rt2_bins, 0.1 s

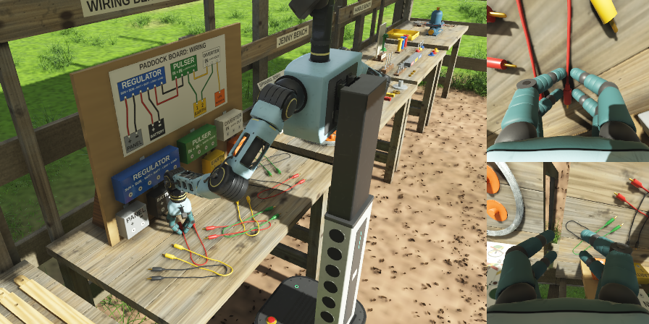R 297 -400 238, 7 2 -100, -17 99 0, 36, tips 19 -26 131, 19 26 131, -19 26 131, -19 -26 131. L 404 349 14, 1 0 -100, 58 82 0, 5, tips 19 11 130, 19 -10 130, -19 -15 131, -19 14 131. Base. Camera -492 1227 992, 50 -72 -49, -83 -56 -2

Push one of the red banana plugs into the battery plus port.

0 128 128 128 128 128 128 172 128 128 128 128 128 128 128 128 128 128 128 128 128 128 128 128 128 128 255 128 124 126 128 133 125 128 135 125 128 121 125 128 128 128
